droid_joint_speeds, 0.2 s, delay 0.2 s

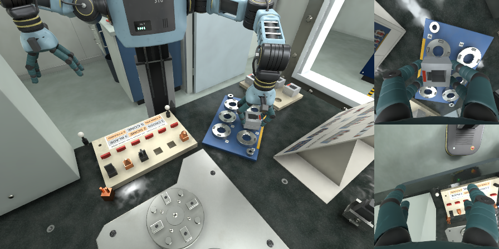R joints 23 109 -8 128 -67 91 124, 334 -351 252, 0 0 -100, 0 100 0, 112, tips 19 -66 131, 19 66 131, -19 66 131, -19 -66 131. L joints 87 34 -91 63 -91 87 -89, 592 241 107, -1 0 -100, -47 -88 0, 45, tips 19 30 130, 19 -31 131, -19 -30 131, -19 30 131. Torso joints 727. Base. Camera 969 -100 548, -68 19 -71, 29 96 -2

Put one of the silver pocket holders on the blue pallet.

[0.02, 0.00, -0.02, 0.00, 0.00, 0.00, -0.01, 0.00, 0.000, 0.000, 0.000, 0.000, 0.000, 0.000, 0.000, 0.000, 0.000, 0.000, 0.000, 0.000, -0.02, -0.04, 0.00, -0.03, 0.00, -0.02, -0.04, 0.73, 0.000, 0.000, 0.000, 0.000, 0.000, 0.000, 0.000, 0.000, 0.000, 0.000, 0.000, 0.000, 0.000, 0.000, 0.000, 0.00]
